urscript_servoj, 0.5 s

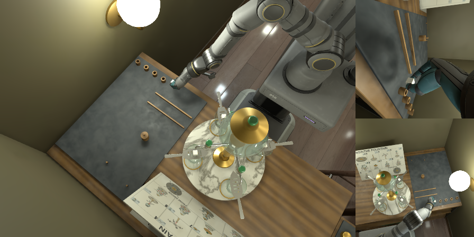R joints 68 48 6 114 -31 -33 -45, 327 -413 60, 0 -61 -79, 100 0 0, 6, tips 13 25 104, 13 49 106, 6 38 54. Torso joints 587. Base. Camera 729 -79 1044, -27 -21 -94, -61 79 0
servoj([1.1930, 0.8343, 0.1074, 1.9849, -0.5475, -0.5673, -0.7829])
rq_move(236)
set_thumb([0.013, 0.025, 0.104])
set_index([0.013, 0.049, 0.106])
set_middle([0.006, 0.038, 0.054])
set_torso([0.587])
set_base([0.000, 0.000, 0.0000])

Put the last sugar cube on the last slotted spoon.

servoj([1.0841, 0.7018, 0.0568, 2.0979, -0.3008, -0.5441, -0.8358])
rq_move(255)
set_thumb([0.013, 0.032, 0.103])
set_index([0.014, 0.041, 0.104])
set_middle([0.006, 0.037, 0.054])
